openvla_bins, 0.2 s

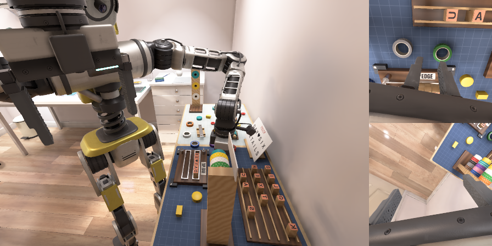R -137 -6 254, 5 86 51, 78 -36 52, 110. L 139 138 624, 5 86 51, -31 50 -81, 28. Base. Camera 526, -5 -86 -51

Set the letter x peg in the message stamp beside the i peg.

128 128 128 128 128 128 255 141 133 118 125 84 101 72 128 128 128
